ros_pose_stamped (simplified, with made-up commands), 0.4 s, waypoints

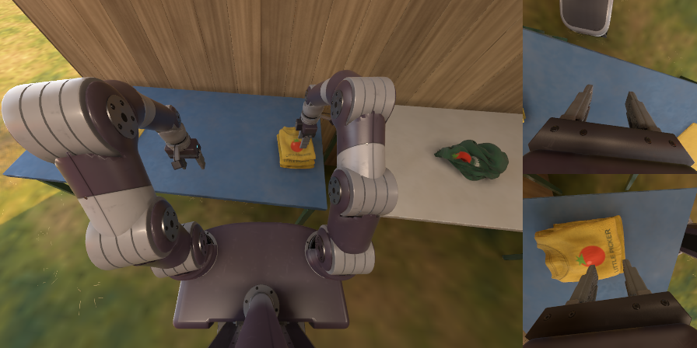R 516 -181 163, 0 0 -100, -100 -2 0, 46. L 367 256 201, 0 0 -100, 0 100 0, 60. Base. Head 0 60. Camera 9 0 753, 50 0 -87, 0 -100 0
right_pose: {position: {x: 0.5157, y: -0.1806, z: 0.1634}, orientation: {x: 0.714, y: -0.700, z: -0.003, w: 0.001}}
right_gripper: {position: 0.0459}
left_pose: {position: {x: 0.3671, y: 0.2565, z: 0.2008}, orientation: {x: -0.001, y: -1.000, z: 0.001, w: 0.000}}
left_gripper: {position: 0.0597}
base: {forward: 0.0000, left: 0.0000, turn_left: 0.000}
head: {pan: 0.000, tilt: 1.047}

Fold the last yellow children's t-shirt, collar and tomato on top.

right_pose: {position: {x: 0.4782, y: -0.1816, z: 0.1667}, orientation: {x: 0.714, y: -0.700, z: -0.005, w: 0.003}}
right_gripper: {position: 0.0369}
left_pose: {position: {x: 0.3672, y: 0.2564, z: 0.2008}, orientation: {x: -0.001, y: -1.000, z: 0.001, w: 0.000}}
base: {forward: 0.0000, left: -0.0001, turn_left: 0.000}
